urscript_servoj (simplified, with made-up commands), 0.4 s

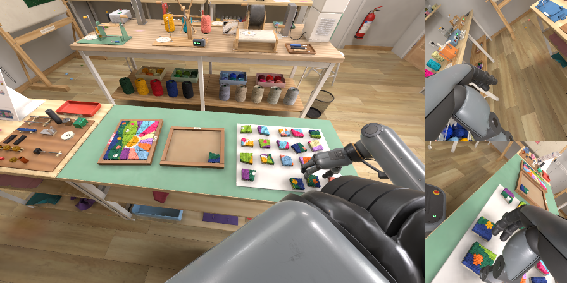R joints -52 38 47 111 99 -87 -85, 164 -544 60, 1 0 -100, 61 79 1, 57, tips 17 10 124, 27 83 125, 6 83 124, -13 40 67. L joints -13 107 14 123 68 -89 102, 483 477 309, 0 1 -100, -39 -92 0, 96, tips 17 13 122, 29 -106 123, 6 -107 125, -18 -107 121. Torso joints 682. Base. Head -31 50. Camera 115 -40 632, 54 -33 -77, -52 -85 0
right: servoj([-0.9056, 0.6716, 0.8216, 1.9349, 1.7346, -1.5138, -1.4922])
right: rq_move(103)
right: set_thumb([0.017, 0.010, 0.124])
right: set_index([0.027, 0.083, 0.125])
right: set_middle([0.006, 0.083, 0.124])
right: set_ring([-0.013, 0.040, 0.067])
left: servoj([-0.2354, 1.8632, 0.2441, 2.1430, 1.1830, -1.5495, 1.7810])
left: rq_move(0)
left: set_thumb([0.017, 0.013, 0.122])
left: set_index([0.029, -0.106, 0.123])
left: set_middle([0.006, -0.107, 0.125])
left: set_ring([-0.018, -0.107, 0.121])
set_torso([0.682])
set_base([0.000, 0.000, 0.0000])
set_head([-0.5459, 0.8797])

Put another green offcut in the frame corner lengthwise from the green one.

right: servoj([-0.9045, 0.6737, 0.8250, 1.9009, 1.7334, -1.5249, -1.5201])
right: rq_move(102)
right: set_thumb([0.017, 0.009, 0.124])
right: set_middle([0.006, 0.084, 0.124])
right: set_ring([-0.013, 0.041, 0.066])
set_base([0.000, 0.000, -0.0002])
